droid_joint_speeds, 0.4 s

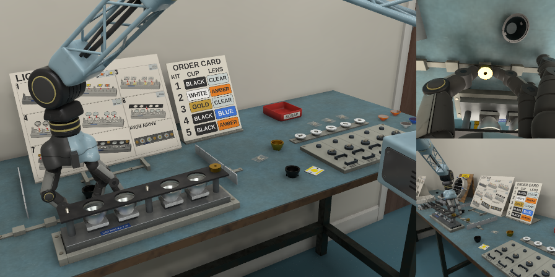R joints -58 62 -5 66 6 52 133, 547 701 828, 0 1 -100, 16 -99 -1, 24, tips 0 -25 176, 30 98 175, 0 22 177, -30 94 176. Torso joints 523. Base. Camera -289 663 1308, 88 -28 -39, -32 -95 -4

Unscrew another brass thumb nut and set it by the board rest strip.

[0.00, 0.00, 0.00, 0.00, 0.00, 0.00, 0.00, 0.75, 0.000, -0.018, 0.000, 0.000, 0.047, -0.031, 0.000, 0.017, 0.000, 0.000, 0.067, -0.038, 0.000, 0.000, 0.000, 0.000]
